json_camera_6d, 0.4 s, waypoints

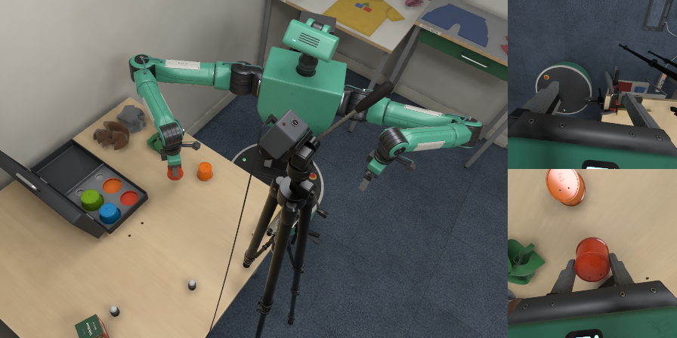R -316 -5 1556, -10 57 82, 25 81 -53, 54. L 425 31 1424, -11 57 81, -64 59 -50, 110. Base. Camera 1418, 11 -58 -81
{"right": {"position": [-0.316, -0.005, 1.556], "rotation": [0.962, -0.155, 0.225, 0.255, 0.809, -0.530], "gripper": 0.054}, "left": {"position": [0.425, 0.031, 1.424], "rotation": [0.761, 0.574, -0.301, -0.639, 0.587, -0.498], "gripper": 0.110}, "base": [0.000, 0.000, 0.000]}

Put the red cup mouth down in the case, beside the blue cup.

{"right": {"position": [-0.449, 0.047, 1.509], "rotation": [0.961, -0.152, 0.231, 0.255, 0.807, -0.532], "gripper": 0.052}, "left": {"position": [0.425, 0.031, 1.424], "rotation": [0.761, 0.574, -0.301, -0.639, 0.588, -0.496], "gripper": 0.110}, "base": [0.000, 0.000, 0.000]}
